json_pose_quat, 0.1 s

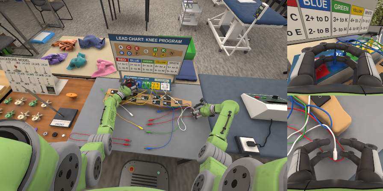R 539 -319 781, 34 41 -85, 77 -63 0, 20, tips 19 -18 131, 18 18 131, -18 18 131, -18 -18 131. L 699 142 874, 87 -50 0, -50 -87 0, 0, tips 18 6 131, 18 -4 131, -18 -10 130, -18 10 130. Base. Camera 106 8 1541, 57 6 -82, 11 -99 0
{"right": {"position": [0.539, -0.319, 0.781], "rotation": [0.119, -0.869, -0.411, -0.249], "gripper": 0.020, "thumb": [0.019, -0.018, 0.131], "index": [0.018, 0.018, 0.131], "middle": [-0.018, 0.018, 0.131], "ring": [-0.018, -0.018, 0.131]}, "left": {"position": [0.699, 0.142, 0.874], "rotation": [0.183, 0.683, -0.183, 0.683], "gripper": 0.000, "thumb": [0.018, 0.006, 0.131], "index": [0.018, -0.004, 0.131], "middle": [-0.018, -0.010, 0.130], "ring": [-0.018, 0.010, 0.130]}, "base": [0.000, 0.000, 0.000]}

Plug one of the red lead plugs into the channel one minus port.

{"right": {"position": [0.539, -0.318, 0.780], "rotation": [0.109, -0.874, -0.409, -0.237], "gripper": 0.013, "thumb": [0.019, -0.013, 0.131], "index": [0.018, 0.013, 0.131], "middle": [-0.018, 0.013, 0.131], "ring": [-0.018, -0.013, 0.131]}, "left": {"rotation": [0.184, 0.683, -0.183, 0.683], "thumb": [0.018, -0.012, 0.116], "index": [0.018, 0.024, 0.107], "middle": [-0.018, 0.017, 0.109], "ring": [-0.018, -0.017, 0.109]}}
